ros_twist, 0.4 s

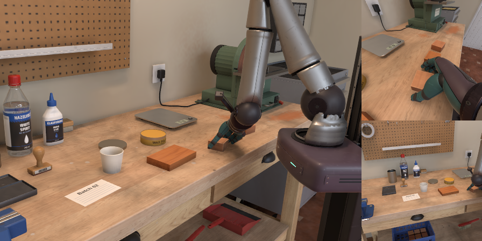R 288 -257 25, 48 -35 -81, -55 -83 3, 85, tips 15 -3 124, 21 96 126, 4 96 126, -12 97 121, -28 96 107. Camera 565 968 490, -11 -95 -30, -99 10 5

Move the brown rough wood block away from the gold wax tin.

twist: {linear: {x: 0.033, y: -0.016, z: 0.099}, angular: {x: -0.04, y: 0.06, z: 0.13}}
gripper: {position: 0.085}
thumb: {thumb_x: 0.000, thumb_y: 0.000, thumb_z: 0.000}
index: {index_x: 0.000, index_y: 0.000, index_z: 0.000}
middle: {middle_x: 0.000, middle_y: 0.000, middle_z: 0.000}
ring: {ring_x: 0.000, ring_y: 0.000, ring_z: 0.000}
little: {little_x: 0.000, little_y: 0.000, little_z: 0.000}
